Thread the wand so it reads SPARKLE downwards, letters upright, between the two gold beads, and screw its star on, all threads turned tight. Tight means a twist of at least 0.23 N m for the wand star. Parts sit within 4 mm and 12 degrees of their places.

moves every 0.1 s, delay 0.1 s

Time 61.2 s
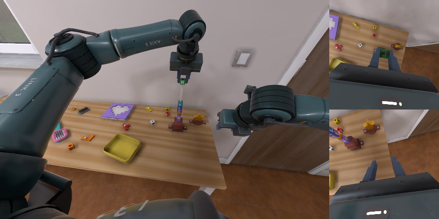C538 R556580321508586550599499486042e619535259 L521552366505588546599501486023e447517323 E516538

L499541500e496515504
L500538500
L500530500
L500521500
L500515500
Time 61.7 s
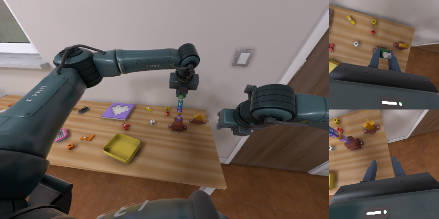C538 R556580321508586550599499486042e619534259 L521570366505588546599501486023e445525325 E516538

L500507500
hold
hold
L500500499500500500510
L500500500500500500508
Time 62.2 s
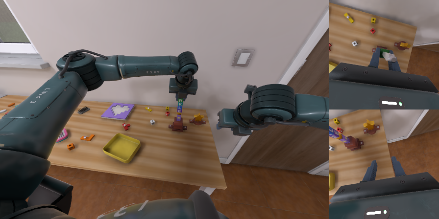C538 R556580321508586550599499486042e619534259 L521574366505589546599501486023e445527326 E516538

hold
L500500500
L500500498500500500511
L499500490
L496500481
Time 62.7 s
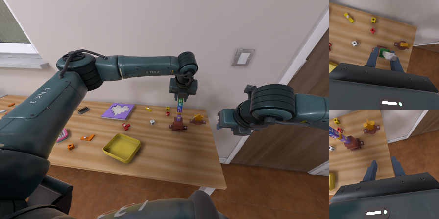C538 R556580321508586550599499486042e619534259 L520575365505589546599501486037e445527325 E516538

L489499472
L479499467
L464500472
L452500481500500500500
L446500487
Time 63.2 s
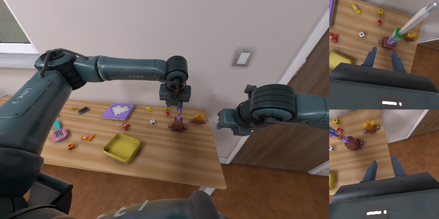C538 R556580321508586550599499486042e619534259 L508574351506588547599501486042e434526324 E516538

L445501489500499500500e445501481
L445504494501499500500
L448509502
L466518519501499500500
L487525535
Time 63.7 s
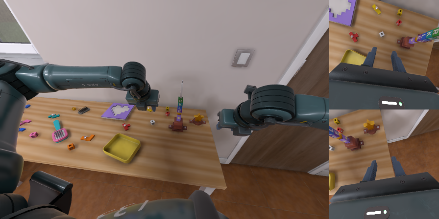C538 R556580321508586550599499486042e620535259 L481577350506587548599500487042e405529314 E516538

L506528544501499501500
L518526545
L524525544502500500500e533508519
L525525544e533509517
L525524544502500499500e536511516
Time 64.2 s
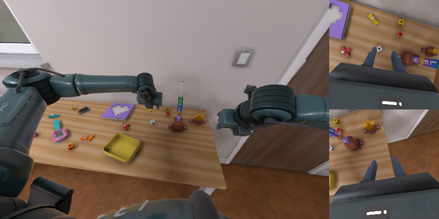C538 R556580321508586550599499486042e619534259 L486591373505586550599501488042e412536319 E516538

L525524544
L526524544
L526523544502499499500
L525523542
L522521538
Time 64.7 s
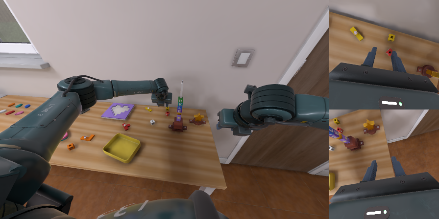C538 R556580321508586550599499486042e619534259 L499605396505585552599500490042e434543326 E516538

L518516529
L513510520502500500500
L507504510
L503501503
hold
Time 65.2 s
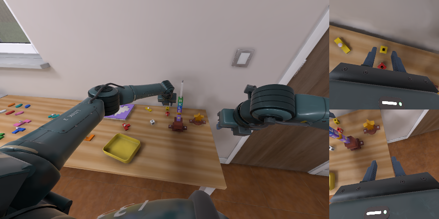C538 R556580321508586550599499486042e619534259 L506611408505585553599501490042e451550327 E516538

hold
L501506504
L501513508499500499500
L502519508
L501521507
L501519504
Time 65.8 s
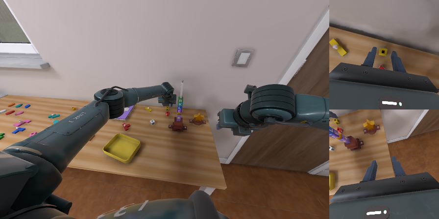C538 R556580321508586550599499486042e619534259 L506616410506585552599500490042e456554326 E516538

L500515501500501500479
L501508500
hold
hold
hold
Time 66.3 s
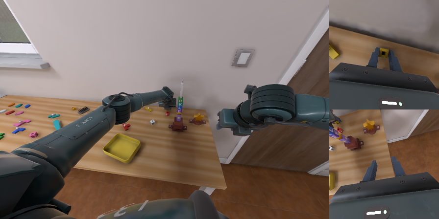C538 R556580321508586550599499486042e619534259 L507622411506585552599500489024e460558324 E516538

hold
L499500500500500500497
hold
L500500500
hold
L500498500
L500491500
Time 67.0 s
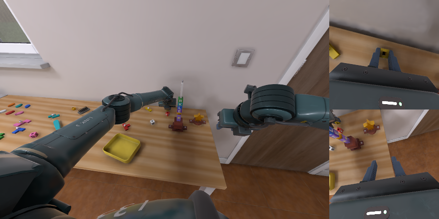C538 R556580321508586550599499486042e619534259 L507622411506585552599500489023e460558324 E516538

L500481500
L499468499
L497456496
L494451490
L492450484
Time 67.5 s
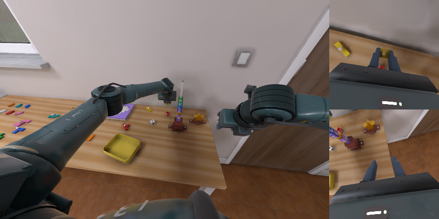C538 R556580321508586550599499486042e619534259 L506606410506585552599500489023e454550326 E516538

L491452480
L490452478e470470497
L489452478
L489452478
L490452478500501500500
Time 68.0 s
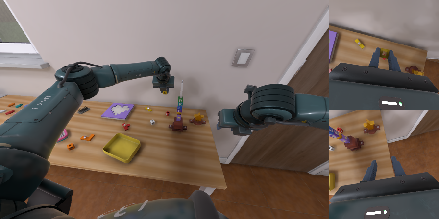C538 R556580321508586550599499486042e619534259 L501580399506585553599500489023e438534326 E516538

L491453477
L494454475
L498455472
L506458468
L513463465
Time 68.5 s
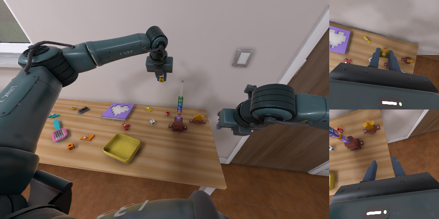C538 R556580321508586550599499486042e619534259 L497555385507584553599499488023e429523323 E516538

L522471462
L528479461499501500500e515481497
L532487463
L532493467
L526498475
